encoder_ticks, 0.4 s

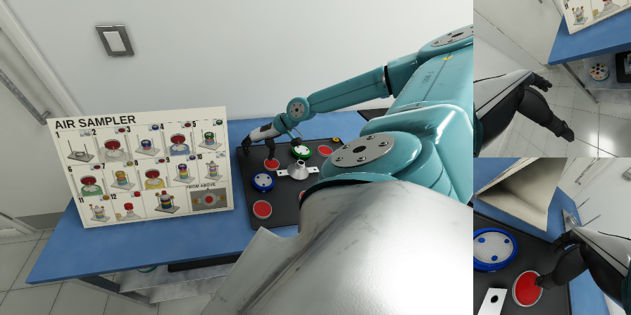R joints 51 108 -80 114 114 -19 -35, 340 -485 891, 0 0 -100, 93 36 0, 67, tips 15 6 125, 21 88 125, 4 89 125. L joints 5 10 -13 144 0 -107 16, 365 195 892, -6 0 -100, -100 0 6, 96, tips 15 12 123, 21 -106 124, 4 -106 125. Torso joints 304. Base. Head -53 46. Camera 119 -64 1361, 42 -55 -72, -80 -61 0
2629,3277,1138,3342,3344,1833,1647,67,15,6,125,21,88,125,4,89,125,2103,2161,1904,3686,2052,834,2231,96,15,12,123,21,-106,124,4,-106,125,304,0,0,2048,1449,2570

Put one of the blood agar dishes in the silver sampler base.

2757,3336,1003,3346,3497,1780,1409,68,15,6,125,21,88,125,4,89,125,2103,2161,1904,3685,2052,834,2230,96,15,12,123,21,-106,124,4,-106,125,304,0,0,2048,1449,2570
